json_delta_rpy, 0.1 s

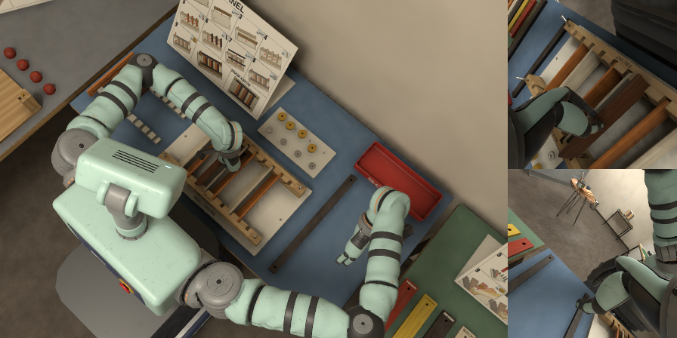R 362 -402 1047, 0 1 -100, -100 0 0, 35, tips 13 15 104, 18 63 105, 3 63 106. L 357 42 899, 1 52 -85, -2 85 52, 0, tips 13 -31 104, 13 -48 105, 5 -38 55. Base. Camera 6 -306 2305, 27 18 -95, 67 -74 5

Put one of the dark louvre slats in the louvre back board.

{"right": {"grip": 0.44}, "left": {"position": {"x": 0.3, "y": 2.2, "z": -2.0}, "rotation": {"roll": -2.3, "pitch": 0.3, "yaw": -0.2}}}
